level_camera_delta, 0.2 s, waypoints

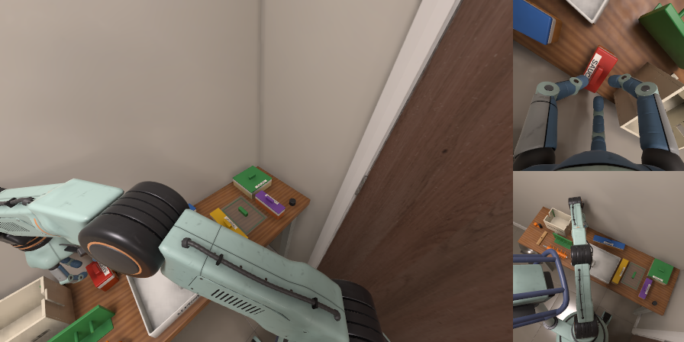R -488 530 212, 4 100 2, -62 4 -79, 35, tips 0 -26 147, 22 12 147, -22 13 147. Base. Head -45 40. Camera 635, 0 65 76, 100 0 0

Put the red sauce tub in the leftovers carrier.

R501515499500499502499t500500500i500500500m500500500 B500500500
